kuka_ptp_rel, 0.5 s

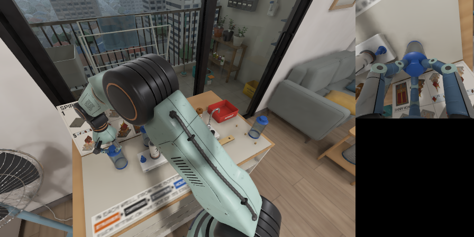R joints -18 35 88 -2 51 -7, 527 171 164, 0 0 -100, 90 44 0, 33, tips 0 -24 146, 21 13 146, -21 12 146. Torso joints 305. Base. Camera 35 161 749, 56 -43 -71, -61 -79 0

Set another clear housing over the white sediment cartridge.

PTP_REL {A1 0.19, A2 -3.42, A3 -0.83, A4 0.16, A5 4.23, A6 -4.16}
GRIP(17.9)
SET_thumb({thumb_x 0.0, thumb_y -1.7, thumb_z 1.2})
SET_index({index_x 2.4, index_y 1.3, index_z 2.4})
SET_middle({middle_x -2.4, middle_y 2.1, middle_z 1.9})
